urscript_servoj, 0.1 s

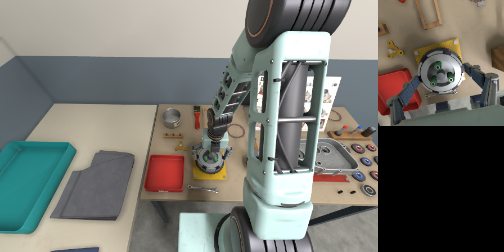R joints -2 32 6 133 -12 15 18, 369 45 73, 0 0 -100, 0 -100 0, 126. Torso joints 402. Base. Camera -4 137 753, 63 1 -77, 2 -100 0
servoj([-0.0285, 0.5650, 0.1081, 2.3241, -0.2071, 0.2605, 0.3195])
rq_move(23)
set_torso([0.402])
set_base([0.000, 0.000, 0.0000])

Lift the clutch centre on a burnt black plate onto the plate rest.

servoj([-0.0124, 0.5194, 0.1263, 2.3300, -0.1968, 0.3007, 0.3096])
rq_move(37)
set_base([0.000, 0.000, -0.0004])
